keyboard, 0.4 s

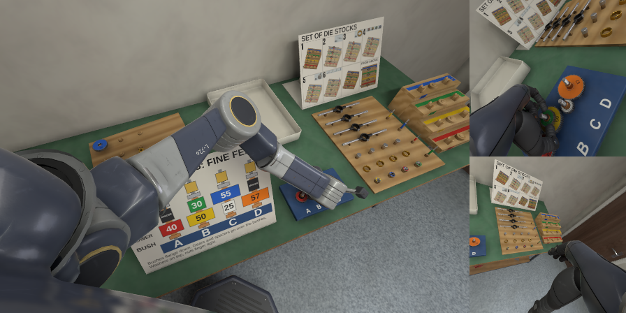R 525 288 134, 0 100 0, 40 0 92, 96, tips 15 -12 123, 21 106 124, 4 106 125, -13 107 122, -28 104 102. L 251 708 352, 0 100 0, -13 0 -99, 13, tips 17 -27 107, 18 -65 108, 6 -45 63, -10 -43 56, -22 -42 51. Base. Head 24 56. Camera 739, 0 83 56, 100 0 0

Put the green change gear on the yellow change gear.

L> w1 thumb -1 5 2 index 0 -8 3
